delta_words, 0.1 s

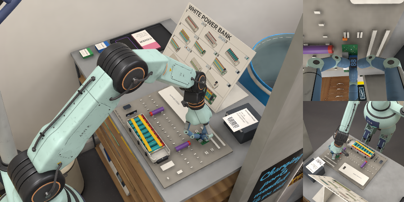R 193 1015 726, 22 94 -24, 97 -22 5, 15, tips 0 -17 133, 15 8 132, -11 6 133. Base. Camera 1062, 0 74 67, 100 0 0

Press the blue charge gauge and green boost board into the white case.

R right 6 down 3 away 9 tipnear 2 cw 1 close 14t500508495i492490492m503498498 B500500500
